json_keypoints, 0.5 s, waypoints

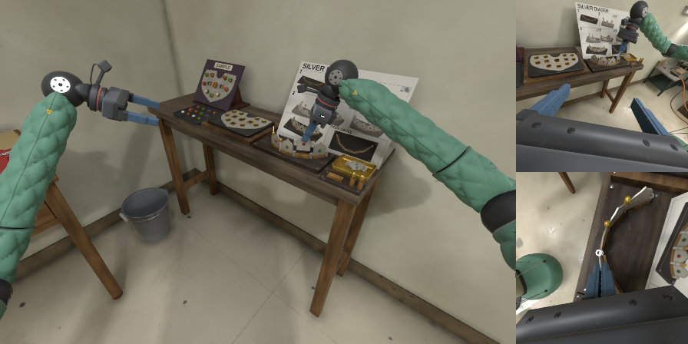R 861 -105 92, 5 36 -93, 99 -16 -1, 2. L 790 348 194, 34 -85 -39, -93 -35 -4, 110. Camera 151 8 448, 82 5 -58, 6 -100 0
{"right": {"points": [854.4, -147.7, 204.1, 849.9, -103.3, 92.2, 871.5, -106.8, 92.0]}, "left": {"points": [748.8, 450.3, 240.8, 728.9, 324.8, 191.0, 850.4, 370.7, 196.3]}}

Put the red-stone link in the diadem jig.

{"right": {"points": [854.5, -146.6, 194.3, 851.7, -102.4, 82.3, 871.5, -105.7, 82.3]}, "left": {"points": [748.8, 450.2, 240.8, 728.9, 324.8, 190.9, 850.4, 370.7, 196.4]}}
